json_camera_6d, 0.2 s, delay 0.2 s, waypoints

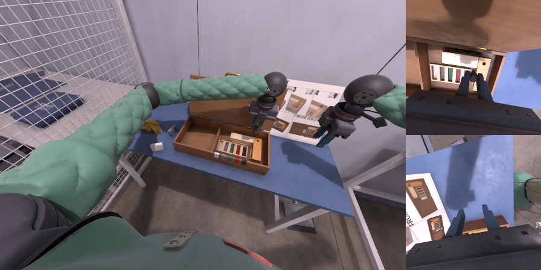R 456 19 530, 1 67 74, -31 71 -64, 40. L 251 -39 638, 0 67 74, 92 28 -25, 16. Base. Head 12 48. Camera 588, -1 -67 -74
{"right": {"position": [0.456, 0.019, 0.530], "rotation": [0.951, 0.225, -0.213, -0.310, 0.707, -0.636], "gripper": 0.040}, "left": {"position": [0.251, -0.039, 0.638], "rotation": [0.380, -0.685, 0.622, 0.925, 0.283, -0.254], "gripper": 0.016}, "base": [0.000, 0.000, 0.000], "head": [0.202, 0.830]}

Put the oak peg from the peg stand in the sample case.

{"right": {"position": [0.456, 0.019, 0.530], "rotation": [0.954, 0.222, -0.201, -0.300, 0.709, -0.638], "gripper": 0.040}, "left": {"position": [0.286, -0.005, 0.661], "rotation": [0.325, -0.705, 0.631, 0.946, 0.238, -0.221], "gripper": 0.000}, "base": [0.000, 0.000, -0.001], "head": [0.214, 0.819]}
